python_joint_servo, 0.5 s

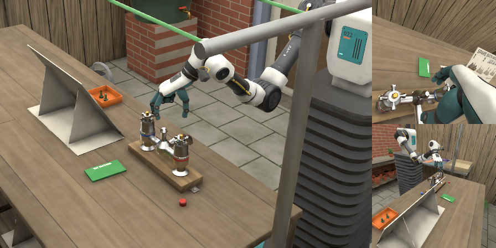R joints 40 2 92 -20 -101 29, 567 -308 206, 0 0 -100, 77 -63 0, 69, tips 15 7 125, 23 89 125, 6 92 126, -10 41 66, -22 40 59. Torso joints 400. Base. Camera 1464 645 949, -61 -60 -51, -71 70 2
arm.servo_j([0.697, 0.041, 1.613, -0.356, -1.757, 0.502])
arm.gripper.move(0.069)
arm.move_thumb(0.015, 0.007, 0.125)
arm.move_index(0.023, 0.089, 0.125)
arm.move_middle(0.006, 0.092, 0.126)
arm.move_ring(-0.010, 0.041, 0.066)
arm.move_little(-0.022, 0.040, 0.059)
torso.move(0.400)
base.move(0.000, 0.000, 0.000)

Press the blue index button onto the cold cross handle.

arm.servo_j([0.536, 0.539, 1.767, 0.331, -1.669, 0.358])
arm.gripper.move(0.042)
arm.move_thumb(0.015, 0.018, 0.125)
arm.move_index(0.023, 0.075, 0.126)
arm.move_middle(0.006, 0.077, 0.126)
arm.move_little(-0.021, 0.039, 0.058)
